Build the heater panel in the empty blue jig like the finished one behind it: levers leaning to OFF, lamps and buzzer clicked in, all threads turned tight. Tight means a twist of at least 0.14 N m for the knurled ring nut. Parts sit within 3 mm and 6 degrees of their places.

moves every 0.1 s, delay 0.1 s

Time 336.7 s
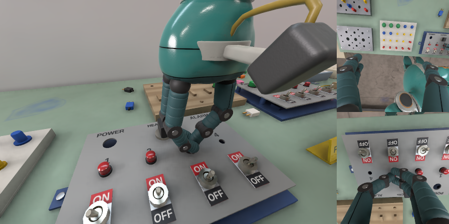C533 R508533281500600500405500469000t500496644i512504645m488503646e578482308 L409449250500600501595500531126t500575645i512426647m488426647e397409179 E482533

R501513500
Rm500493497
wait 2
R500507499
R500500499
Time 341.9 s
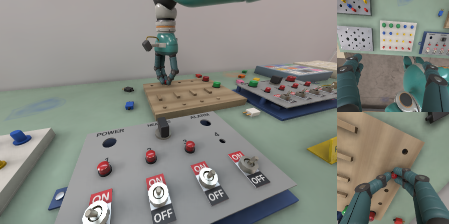C533 R499537361500600500431500573004t500489646i512508647m488511648e553477310 L410447251500600501595500530126t500575645i512426647m488426647e398408180 E482533

Rt500505497i500498498m500493497
Rt500506498m500494498
hold
hold
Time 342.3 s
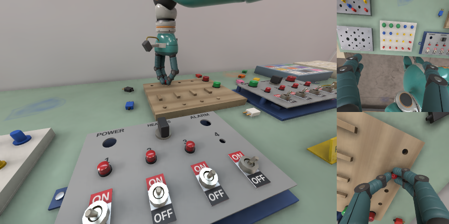C533 R499537361500600500431500573002t500489645i512508646m488510647e553477310 L410447251500600501595500530126t500575645i512426647m488426647e398408180 E482533

R500496500
R500490500
R500478500
R501470499
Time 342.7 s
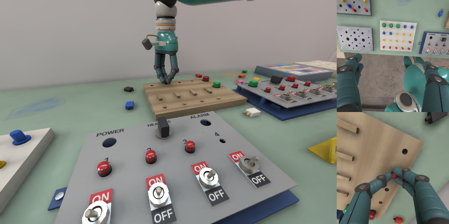C533 R499534361500600500432500573002t500490645i512508646m488510647e553474310 L410447251500600501595500530126t500575645i512426647m488426647e398408180 E482533

R502467493500497500500e509481503
R505469485499494500500
R509476473499488500500
R513485461500483500500
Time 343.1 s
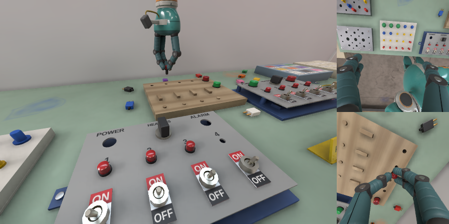C533 R501520356500600500427500568002t500490645i512508646m488510647e561468311 L410447251500600501595500530126t500575645i512426647m488426647e398408180 E482533

R518494450500479500500
R520498442499475500500
R520500439499474500500e540500493
R520501440499474500500
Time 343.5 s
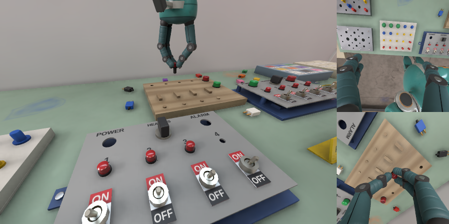C533 R508517333500600501408499540002t500490645i512508646m488510647e580469309 L410447251500600501595500530126t500575645i512426647m488426647e398408180 E482533

R521501440499474500500
R520501440498474500500
R519501440498474500500
R519502442499475500500
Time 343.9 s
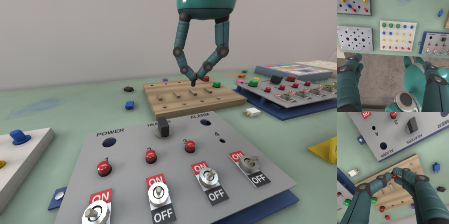C533 R517517307500600501400500502002t500490645i512508646m488510647e592469305 L410447251500600501595500530126t500575645i512426647m488426647e398408180 E482533

R516508451499479500500
R512514462499484500500
R507520476499490499500
R504522488499495499500
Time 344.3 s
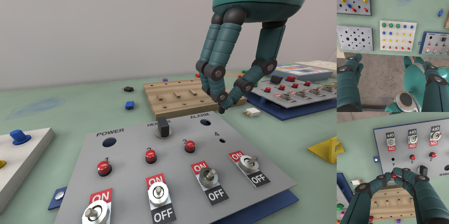C533 R524521288500600501404500473002t500490645i512508646m488510647e596472303 L410447251500600501595500530126t500575645i512426647m488426647e398408180 E482533

R501518496499498500500
R500512499
hold
R500502500
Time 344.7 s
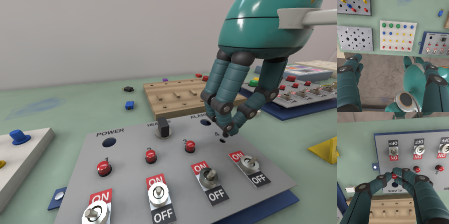C533 R525528286500600500404500470002t500490645i512508646m488510647e597475303 L410447251500600501595500530126t500575645i512426647m488426647e398408180 E482533

hold
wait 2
R500502500500499501500
R499504500500499503500
R499505500
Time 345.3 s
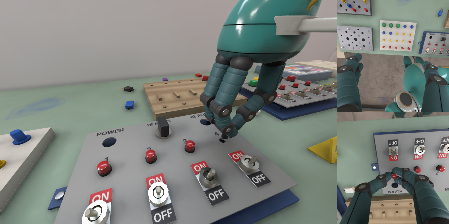C533 R525529286499600500405499470002t500490645i512508646m488510647e598476302 L410447251500600501595500530126t500575645i512426647m488426647e398408180 E482533

R500506500
R500506500
R500505500
R500505500
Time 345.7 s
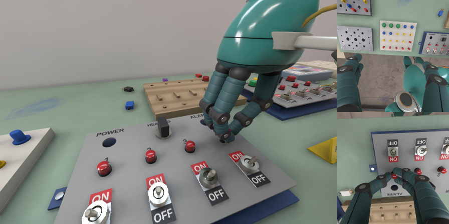C533 R524531286497600500405497470002t500490645i512508646m488510647e599477302 L410447251500600501595500530126t500575645i512426647m488426647e398408180 E482533

R500505500
R500504500
R500503500
R500502500
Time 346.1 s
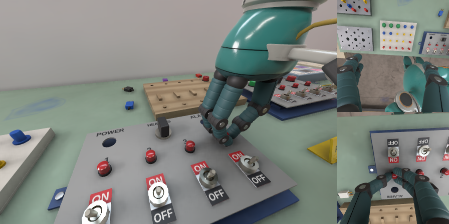C533 R525533286497600500405497470002t500490645i512508646m488510647e599479301 L410447251500600501595500530126t500575645i512426647m488426647e398408180 E482533

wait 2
Rm500495498
Rt500502499i500499500m500497499
Rt500498499i500503500m500501499
Rt500495500i500506500m500504499
Rt500495500i500506500
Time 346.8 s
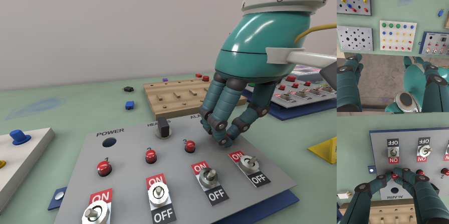C533 R525533286497600500405497470005t500488645i512509646m488511647e599479301 L410447251500600501595500530126t500575645i512426647m488426647e398408180 E482533

Ri500505500m500504500
R500499500t500499500
R499496500500500499500i500501500m500501500
R499493500500500497500
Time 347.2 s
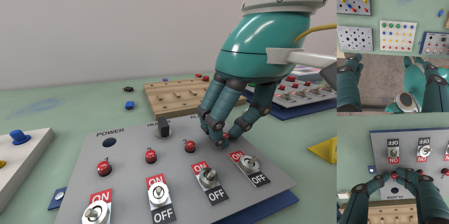C533 R525533286498600500405497470013t500484645i512515646m488515646e598478302 L410447251500600501595500530126t500575645i512426647m488426647e398408180 E482533

R499492500
R500493500
R500496500
hold
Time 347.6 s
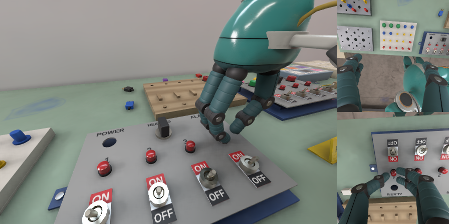C533 R524530286500600500405500470013t500484645i512515646m488515646e597477303 L410447251500600501595500530126t500575645i512426647m488426647e398408180 E482533

hold
Rt500504500i500497500m500497500
Rt500505500i500496500m500496500
hold
Rt500505500i500496500m500496500
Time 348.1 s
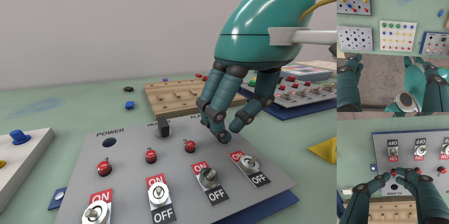C533 R524530286500600500405500470007t500488645i512512646m488512646e597477303 L410447251500600501595500530126t500575645i512426647m488426647e398408180 E482533

Rt500505500i500496500m500496500
Rt500505500i500496500m500496500
Ri500496500m500496500
Ri500496500m500496500
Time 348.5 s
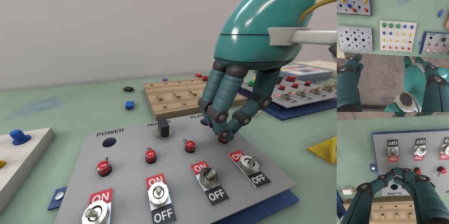C533 R524530286500600500405500470000t500494645i512508646m488508646e597477303 L410447251500600501595500530126t500575645i512426647m488426647e398408180 E482533

R500502500t500502499i500499500m500499500
R500505500t500506497i500497498m500496498
R500507500t500510495i500494497m500494497
R500508500t500510496i500493497m500493497
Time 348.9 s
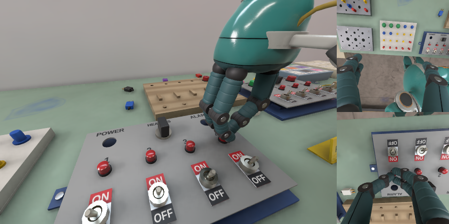C533 R524531286500600500405500470000t500496644i512505646m488505646e597478302 L410447251500600501595500530126t500575645i512426647m488426647e398408180 E482533

R500509500t500509496
R499511499500500500500
R499513499
hold
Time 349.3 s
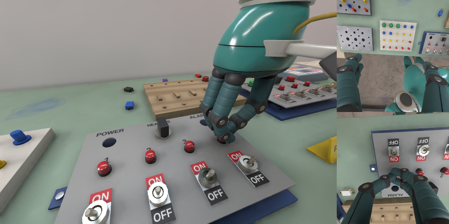C533 R524532286500600501405500470000t500498643i512504645m488504645e597478302 L410447251500600501595500530126t500575645i512426647m488426647e398408180 E482533

R499512499
hold
hold
R499508499
R499502499
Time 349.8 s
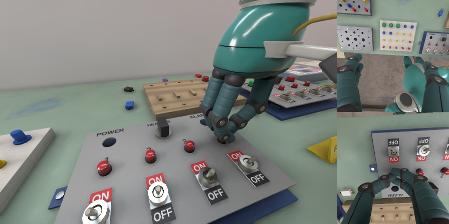C533 R525532286500600501405500470000t500497643i512504645m488504645e597478303 L410448252500600501595500530126t500575645i512426647m488426647e398408180 E482533

R499490499
R499478500
R501471507500503500500
R505470515500507500500e508476498
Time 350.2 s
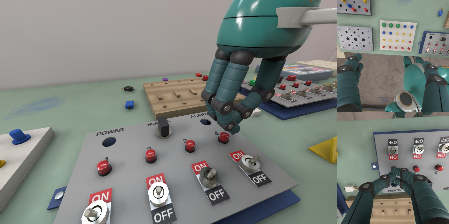C533 R525524287500600500404500471000t500498644i512505645m488504646e597473303 L410447251500600501595500530126t500575645i512426647m488426647e398408180 E482533

R509477527500513500500t500501499i500500499m500500499e513479494
R511486539500518500500t500488501i500511501m500511501
R514494549499523500500t500479502i500517501m500517501
R516499554499526500500t500481502i500516501m500516501
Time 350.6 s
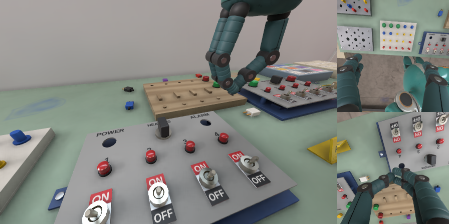C533 R529517303500600499400500497008t500488645i512513646m488513646e603467300 L410447251500600501595500530126t500575645i512426647m488426647e398408180 E482533

R517501557500527500500
R517501558501527500500
R517501557501527500500
R517501556501527499500
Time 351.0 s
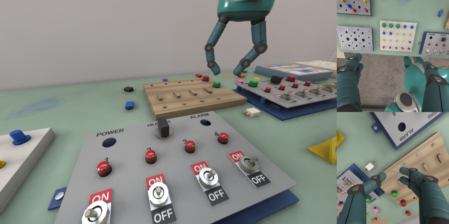C533 R536517325499600499406500533029t500477646i512523646m488522647e605466299 L410447251500600501595500530126t500575645i512426647m488426647e398408180 E482533

R516502555501525499500
R515505551501523500500
R512512541501519500500
R508518529501514499500
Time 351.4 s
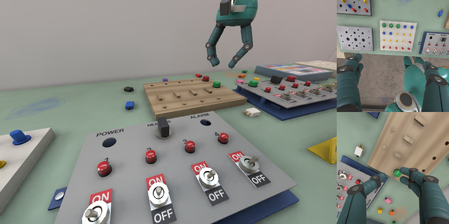C533 R543519350499600499426500567029t500476646i512523646m488523647e600468302 L410447251500600501595500530126t500575645i512426647m488426647e398408180 E482533

R504522517501508499500
R502522507501503500500e498506501
R500517501500501500500
R500511500
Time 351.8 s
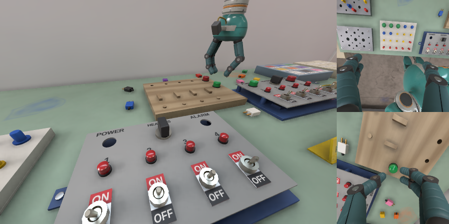C533 R544528354500600500432500573029t500476646i512523646m488523647e598471303 L410447251500600501595500530126t500575645i512426647m488426647e398408180 E482533

hold
hold
hold
R500505500
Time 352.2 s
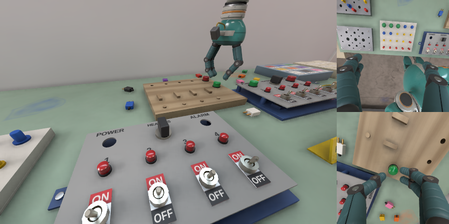C533 R544529354500600500432500573029t500476646i512523646m488523647e597472303 L410447251500600501595500530126t500575645i512426647m488426647e398408180 E482533

R500510499
R500513499
R500514500
R500511500
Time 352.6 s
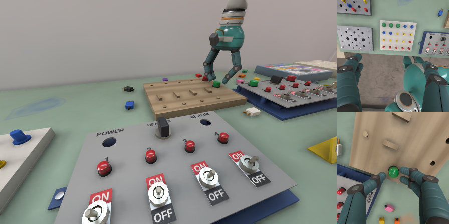C533 R544534354500600500432500573029t500476646i512523646m488523647e597474302 L410447251500600501595500530126t500575645i512426647m488426647e398408180 E482533

R500506499
hold
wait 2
Rt500506500i500495500m500495500
hold
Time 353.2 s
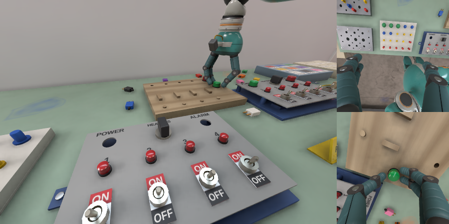C533 R544536354500600500432500573029t500477646i512523646m488523647e597475302 L410447251500600501595500530126t500575645i512426647m488426647e398408180 E482533

Rt500506500i500495500m500495500
Rt500506500i500495500m500495500
Rt500501499i500495500m500499500
Rt500505498i500497499m500497499
